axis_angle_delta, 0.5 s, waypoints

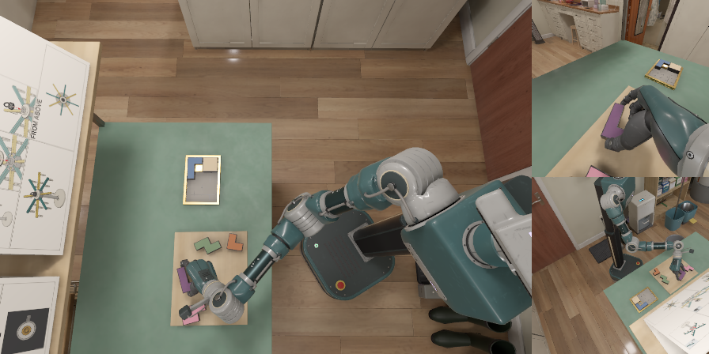R 626 -249 60, 52 -11 -85, -21 -98 0, 50, tips 15 1 125, 15 89 125, 6 44 65, -10 40 58, -21 40 52. Base. Camera 400 -165 1172, -13 -21 -97, -86 50 0

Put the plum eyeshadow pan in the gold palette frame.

position: -2.5 -2.0 0.3; rotation: -0.02 -0.04 1.00 7.5; gripper: 3.5; thumb: 0.0 0.9 0.0; index: 0.1 -0.8 0.0; middle: 0.0 0.1 -0.1; ring: -0.1 0.1 -0.1; little: 0.0 0.1 -0.1
base: 0.0 0.0 0.0
